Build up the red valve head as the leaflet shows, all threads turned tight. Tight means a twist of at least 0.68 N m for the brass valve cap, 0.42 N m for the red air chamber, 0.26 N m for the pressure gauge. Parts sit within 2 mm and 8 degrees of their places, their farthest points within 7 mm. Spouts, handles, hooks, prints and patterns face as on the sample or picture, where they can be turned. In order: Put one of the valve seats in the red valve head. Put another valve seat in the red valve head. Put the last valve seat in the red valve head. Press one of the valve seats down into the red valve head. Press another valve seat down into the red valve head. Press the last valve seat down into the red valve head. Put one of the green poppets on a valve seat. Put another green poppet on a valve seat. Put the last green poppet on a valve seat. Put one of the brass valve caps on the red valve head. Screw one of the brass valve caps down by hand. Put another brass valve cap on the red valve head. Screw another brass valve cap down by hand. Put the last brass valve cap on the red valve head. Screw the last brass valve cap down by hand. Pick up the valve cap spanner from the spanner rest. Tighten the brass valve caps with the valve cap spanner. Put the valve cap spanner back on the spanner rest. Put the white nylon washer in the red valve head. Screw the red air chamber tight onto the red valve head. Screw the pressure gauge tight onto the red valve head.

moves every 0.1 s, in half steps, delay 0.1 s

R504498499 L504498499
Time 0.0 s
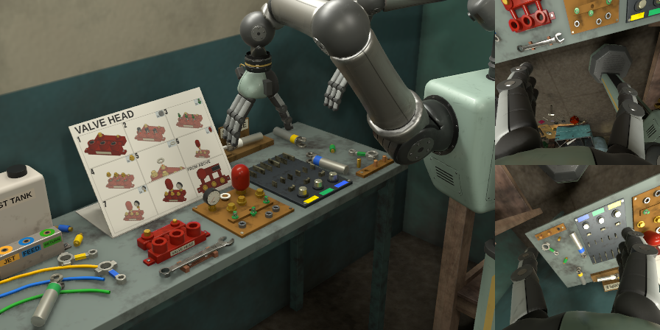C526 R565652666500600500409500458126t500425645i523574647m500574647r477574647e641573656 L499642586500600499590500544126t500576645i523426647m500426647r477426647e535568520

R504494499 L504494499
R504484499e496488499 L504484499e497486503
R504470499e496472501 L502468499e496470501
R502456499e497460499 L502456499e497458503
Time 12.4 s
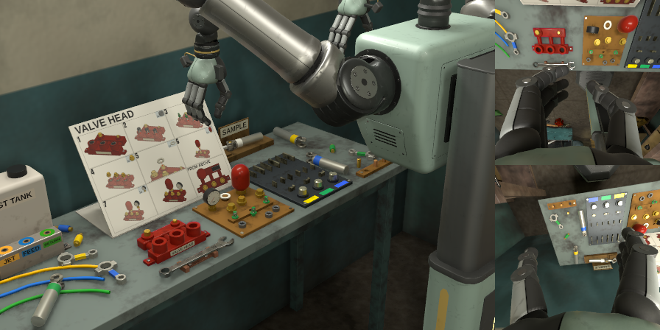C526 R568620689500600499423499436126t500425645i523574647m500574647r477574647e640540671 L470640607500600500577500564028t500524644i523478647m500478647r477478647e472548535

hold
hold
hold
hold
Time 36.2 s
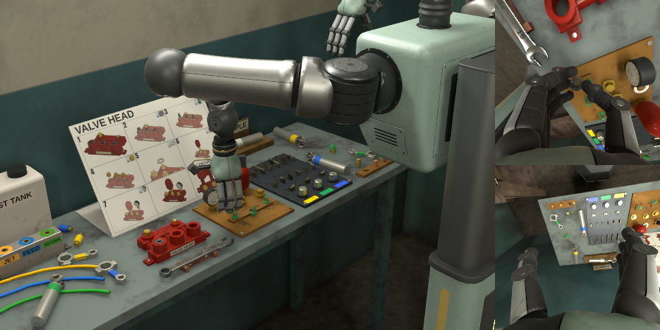C526 R566620689500600499423500436126t500425645i523574647m500574647r477574647e640539671 L471702605502600497464504593015t500515644i523491645m500482647r477488645e454596543

L414494446500452502500
L437504460500464502500e499502460
L462512475498478500500
L485508489498490500500
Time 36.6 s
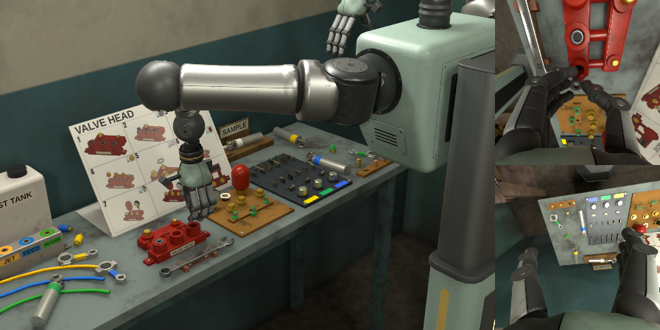C526 R566620689500600499423500436126t500425645i523574647m500574647r477574647e639540671 L454703594503600498436504577015t500515644i523491645m500482647r477488645e453596532

L498502498
hold
hold
hold
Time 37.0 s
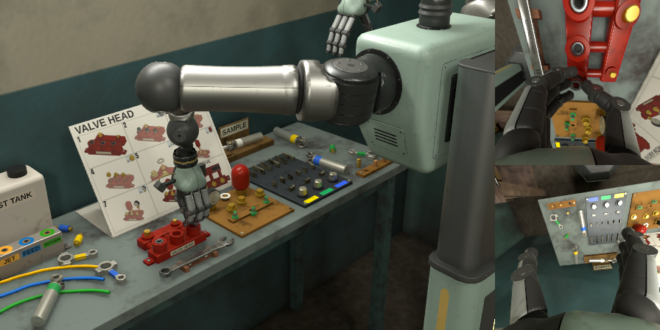C526 R566620689500600499423500436126t500425645i523574647m500574647r477574647e639540671 L454704594503600497435504576015t500515644i523491645m500482647r477488645e453597532

hold
hold
L504496502m500511496
hold
hold
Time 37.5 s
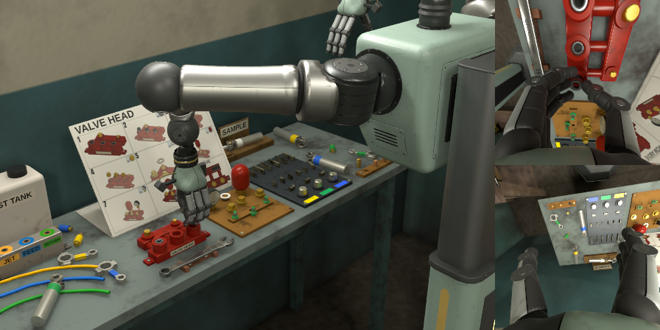C526 R566620689500600499423500436126t500425645i523574647m500574647r477574647e639540671 L454703594503600497435504576015t500515644i523491645m500482647r477488645e453597532

L502498498
hold
L502502498
L502508500
L502510500t500497499m500505498
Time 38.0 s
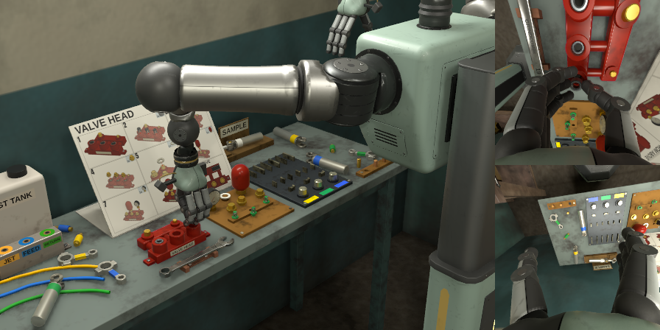C526 R566620689500600499423500436126t500425645i523574647m500574647r477574647e639540671 L454704594503600497435504576015t500515644i523491645m500482647r477488645e453597533

L502510500t500499500m500501500
L502508500502500500500t500501500i500499500m500499500r500499500
Lt500501500
Lt500501500i500498500m500499500r500498500
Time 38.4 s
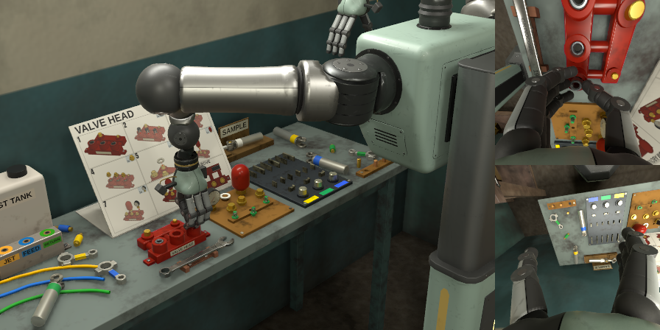C526 R566620689500600499423500436126t500425645i523574647m500574647r477574647e639540671 L454706594503600498435504576017t500516645i523491645m500481647r477488645e453598533

L502502500t500501499i500498500m500498500r500498500
Lt500504499i500496500m500495500r500496500
hold
Lt500502500m500495501
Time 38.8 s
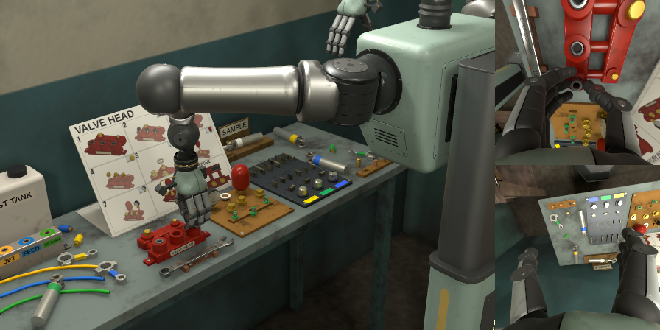C526 R566620689500600499423500436126t500425645i523574647m500574647r477574647e639540671 L454706594503600498435504576022t500519644i523487645m500480646r477484645e453598533

L502496498m500495501
L504490498m500494502
L504484498t500499501i500500502m500503500r500501501
L506480498t500497501i500501502m500506500r500503501
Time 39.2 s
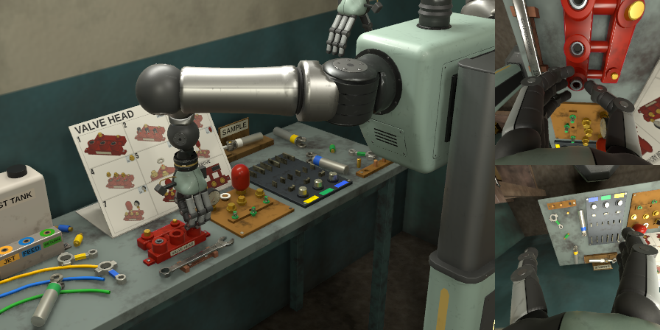C526 R566620689500600499423500436126t500425645i523574647m500574647r477574647e639540671 L454705594503600498435504576027t500520644i523486645m500475647r477483646e453597532

L508482497i500502501
L506486498t500496500i500504500m500506499r500504500
Lt500495500m500506500r500505500
L502500500t500495500m500506500
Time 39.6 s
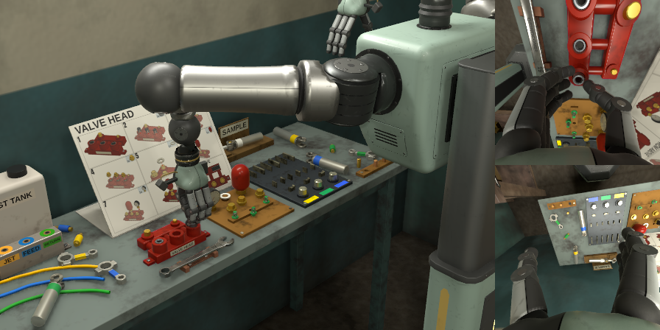C526 R566620689500600499423500436126t500425645i523574647m500574647r477574647e639540671 L455702594503600498435504576015t500516645i523489647m500483647r477487646e453596531

L502506500t500495500m500505500
L502512498t500499500m500501500r500501500
L502516498t500493498i500504499m500504499r500504499
L502516498t500499500i500501500m500502500r500501500
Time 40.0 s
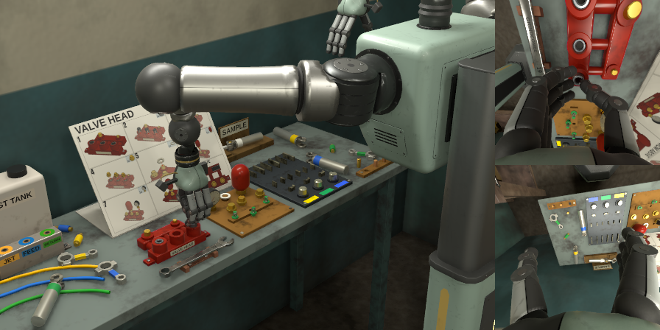C526 R566620689500600499423500436126t500425645i523574647m500574647r477574647e639540671 L455704594503600498435504576008t500513645i523490646m500487647r477490646e453598532

L502516498t500497499i500501499m500502499
L502520498t500497498i500501499m500502499r500501499
L502516498m500502499
Lt500497499m500503499
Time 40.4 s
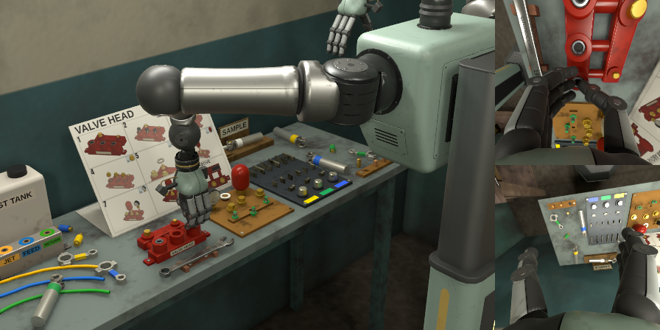C526 R567620689500600499423500436126t500425645i523574647m500574647r477574647e639540671 L455706594502600498435503576004t500509643i523492645m500488646r477492645e453598532

Li500501500r500501500
Lt500495499i500502500m500504499r500501500
Lr500502500
L504506496t500494498i500502499m500505499r500502499
L506496496t500494498m500506499
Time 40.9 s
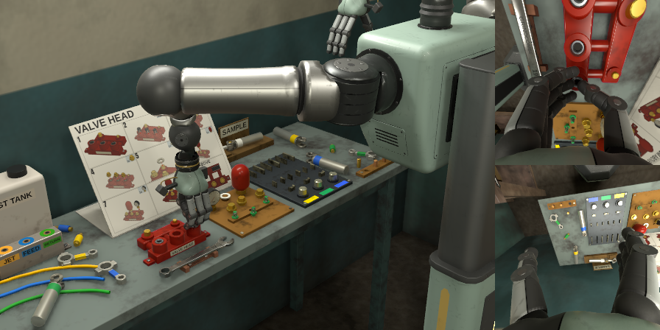C526 R567620689500600499423500436126t500425645i523574647m500574647r477574647e639540671 L454706594502600498435503576004t500509643i523494645m500487646r477494645e453598532

L504484494t500498499i500497500m500502499r500497500
L501470490t500516503i500480504m500486502r500480504
L499472482498498500500t500538503i500465503m500468502r500465503
L494484472496498498500t500542502i500462501m500463501r500462501e501488490
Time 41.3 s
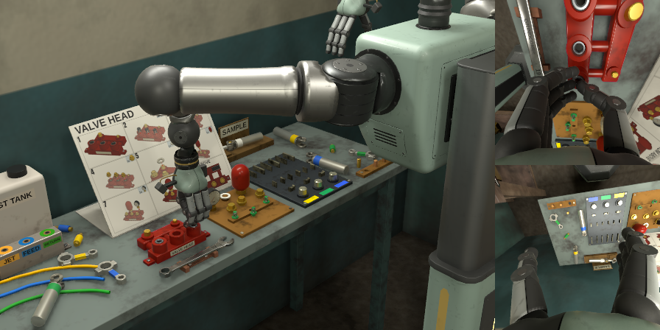C526 R566620689500600499423500436126t500425645i523574647m500574647r477574647e639540670 L454702593503600498435504576012t500513644i523485647m500483647r477485647e453597530

L490496467496498496500t500533500i500471499m500472499r500471499
L486500465496498496500
L485500463496498496500r500492499
L488498465496498498500
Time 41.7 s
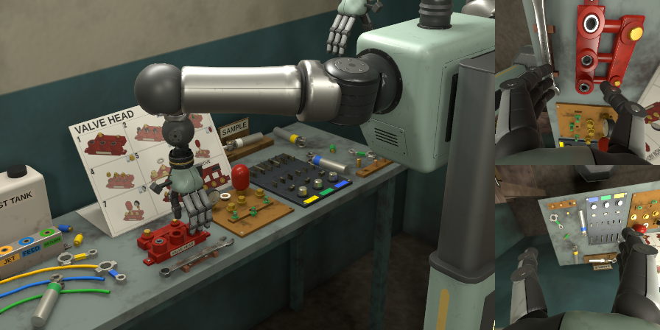C526 R566620689500600499423500436126t500425645i523574647m500574647r477574647e639539671 L452702586506600495434508575081t500549645i523452647m500451647r477452647e454596525

L489500463496498498500
L489500463496498496500
L488498465
L488498467498498498500
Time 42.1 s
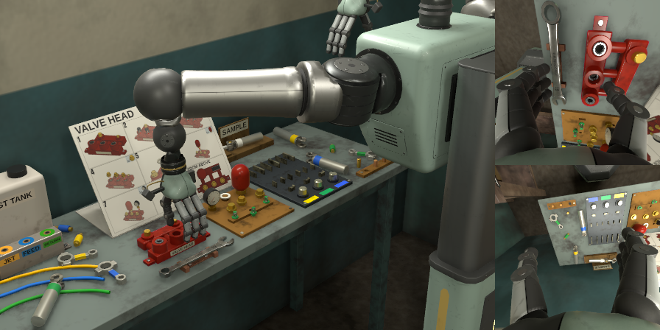C526 R566620689500600499423500436126t500425645i523574647m500574647r477574647e639539671 L449702577508599492433511573084t500552645i523450647m500450647r477449647e454597520

L488498465496498496500
L490498465496498496500
L490500467496498498500
L490500469496498498500
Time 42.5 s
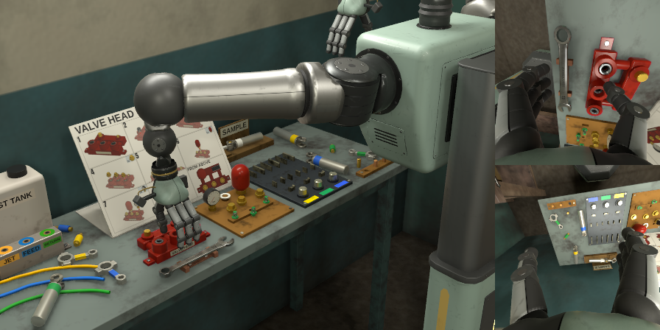C526 R566620689500600499423500436126t500425645i523574647m500574647r477574647e639539671 L446702570511599490432515572084t500552645i523450647m500450647r477449647e455597515

L492498476
L499498488
hold
hold
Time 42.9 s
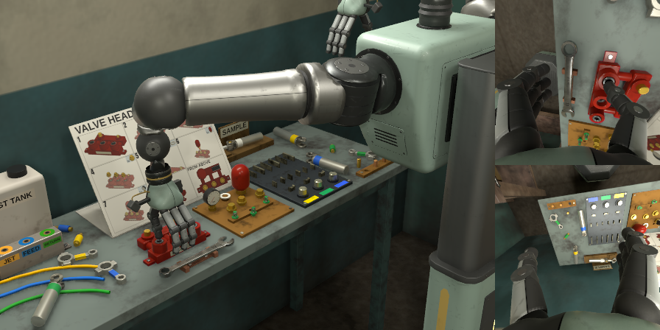C526 R566620689500600499423500436126t500425645i523574647m500574647r477574647e639539671 L445702567511599489432516571084t500552645i523450647m500450647r477449647e456598514

L502498500
L502502500
L502512500
L502518500
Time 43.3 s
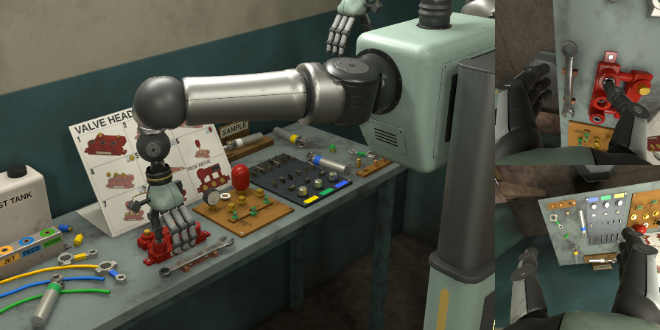C526 R566620689500600499423500436126t500425645i523574647m500574647r477574647e639539671 L445704567511599488432516571084t500552645i523450647m500450647r477449647e455598514

L502520500
L502524498
L504526498
L504526498500500498500e497504516
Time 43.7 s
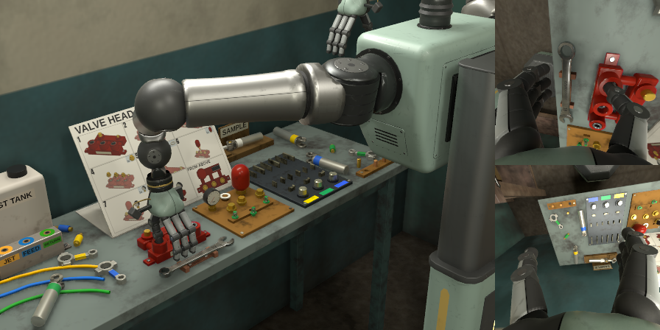C526 R566620689500600499423500436126t500425645i523574647m500574647r477574647e639539671 L444708567510599490432515572083t500550645i523450647m500450647r477449647e455600515

L506528496
L506530494t500503500
hold
Lt500504501
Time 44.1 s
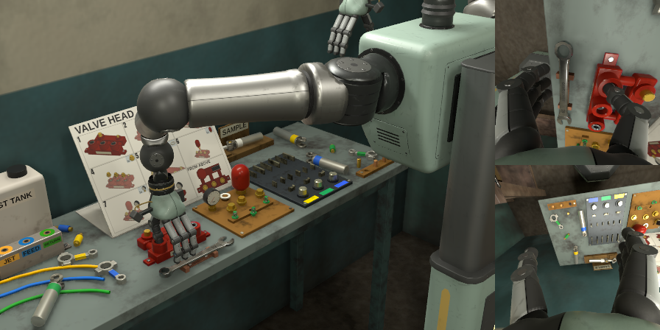C526 R567620689500600500423499436126t500425645i523574647m500574647r477574647e639540671 L445709567508599492431511571082t500550644i523450647m500450647r477449647e455599514

Lt500505501
Lt500506502
L506514494
L504498494t500507502
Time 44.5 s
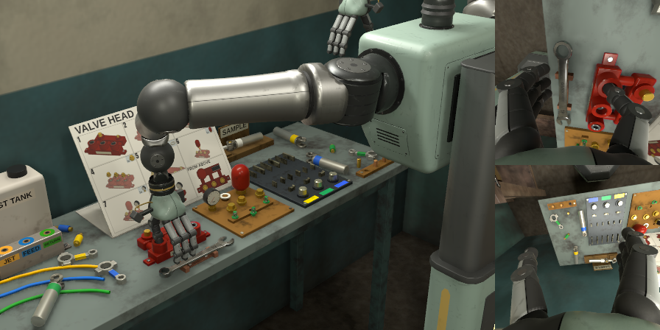C526 R567620689500600499423500436126t500425645i523574647m500574647r477574647e639540671 L445708567508599493431511571083t500550644i523450647m500450647r477449647e456600513

L502482496t500507502
L502472500
L506466504t500503500
L513470507
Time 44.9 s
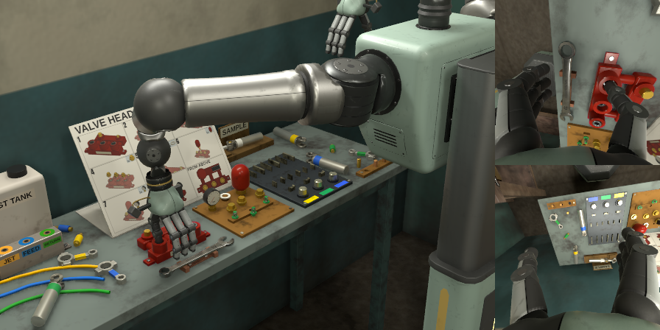C526 R566620689500600499423500436126t500425645i523574647m500574647r477574647e639540671 L445703567512599489432516572088t500556646i523450647m500450647r477449647e455598514

L525480518t500499499
L540492533t500497499
L543500539
L534500534
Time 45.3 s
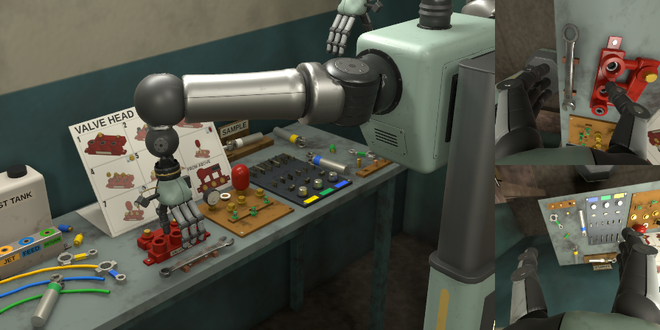C526 R566620689500600499423500436126t500425645i523574647m500574647r477574647e639540671 L452702574512599489432516571086t500553645i523450647m500450647r477449647e455597518

L523500520t500499500e495494520
Lt500499500
hold
hold
